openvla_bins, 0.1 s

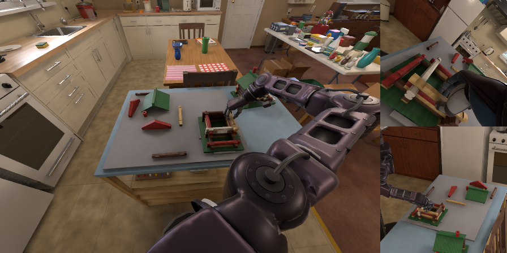R 201 -44 621, -1 67 75, -100 2 -2, 13, tips 12 26 104, 20 51 105, 5 52 105, -8 36 47, -18 35 42. Base. Head -45 49. Camera 1356, 0 -65 -76

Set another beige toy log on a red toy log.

128 128 128 130 128 131 1 128 128 128 128 128 128 128 128 128 128 128 128 128 128 128 128 128 128 128 128
